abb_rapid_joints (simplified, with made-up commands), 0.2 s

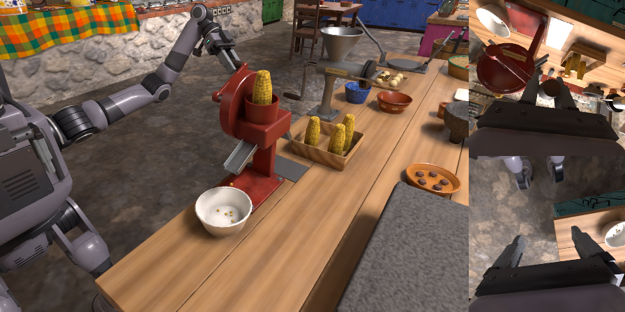R joints 143 1 -101 73 -37 98 -110, 341 26 1130, 0 0 -100, 0 100 0, 94. L joints 130 88 -63 59 85 -110 -22, 313 688 1152, 73 -10 -67, -2 99 -16, 32. Torso joints 269. Camera 885 -44 1445, -51 65 -57, 79 61 -1
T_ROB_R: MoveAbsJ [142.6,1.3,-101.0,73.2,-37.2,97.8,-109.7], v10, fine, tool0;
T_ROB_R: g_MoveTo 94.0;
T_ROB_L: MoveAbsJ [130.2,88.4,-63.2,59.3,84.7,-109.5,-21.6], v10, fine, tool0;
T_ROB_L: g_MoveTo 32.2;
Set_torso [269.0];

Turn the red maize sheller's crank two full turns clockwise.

T_ROB_R: MoveAbsJ [142.7,1.9,-101.0,73.8,-37.2,97.6,-109.7], v20, fine, tool0;
T_ROB_L: MoveAbsJ [137.3,82.2,-63.3,59.6,82.0,-115.1,-15.4], v300, fine, tool0;
T_ROB_L: g_MoveTo 0.0;
